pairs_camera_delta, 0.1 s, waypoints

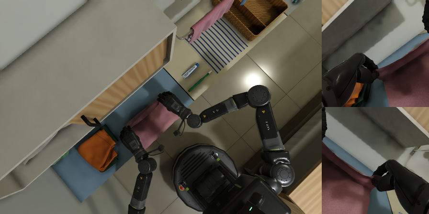R -1 -37 1121, -49 -31 82, -60 -56 -57, 0, tips 16 44 122, 21 57 125, 4 57 125, -13 52 122, -28 54 109. L -168 115 1103, -36 -42 83, 44 71 55, 0, tips 15 -44 123, 21 -54 126, 4 -51 125, -13 -48 122, -27 -50 109. Base. Camera 1179, 0 -12 -99

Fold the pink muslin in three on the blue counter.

R: position x=-18 y=-20 z=-2 rotation rx=-2.1 ry=+2.3 rz=-0.3 thumb thumb_x=+0 thumb_y=+7 thumb_z=-3 index index_x=+0 index_y=-8 index_z=-3 middle middle_x=+0 middle_y=-4 middle_z=-2 little little_x=+0 little_y=+0 little_z=+0 | L: position x=-18 y=-19 z=-2 rotation rx=-3.0 ry=+1.9 rz=-0.3 thumb thumb_x=+1 thumb_y=-10 thumb_z=-4 index index_x=-1 index_y=+9 index_z=-4 middle middle_x=+1 middle_y=+2 middle_z=-2 little little_x=+0 little_y=-1 little_z=+0 | base forward=+0 left=+0 turn_left=+0.0
